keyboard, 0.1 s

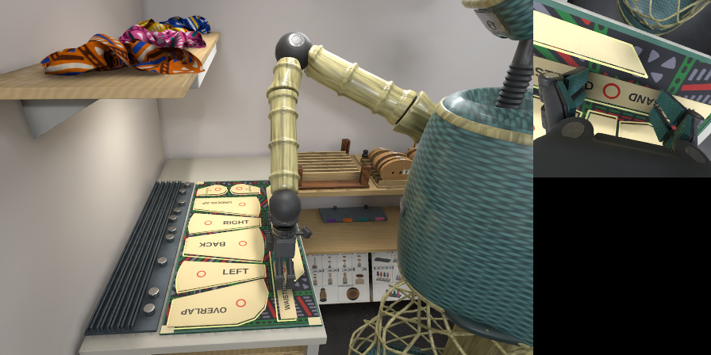R 53 694 709, 0 100 0, 8 0 -100, 104. Base. Camera 1490, 1 47 88, 100 -1 0

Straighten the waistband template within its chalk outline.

> f2
